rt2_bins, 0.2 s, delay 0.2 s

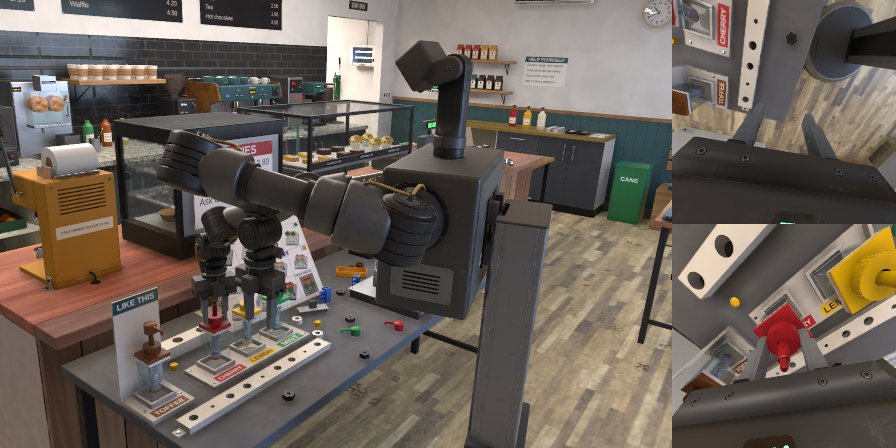R 647 -32 159, 0 1 -100, -64 -77 0, 41. L 418 121 275, 0 0 -100, -98 21 0, 53. Base. Camera -165 1132 856, 36 -89 -29, -92 -38 3

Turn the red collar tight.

0 128 127 128 129 128 43 169 128 128 128 128 128 128 132 128 128 128
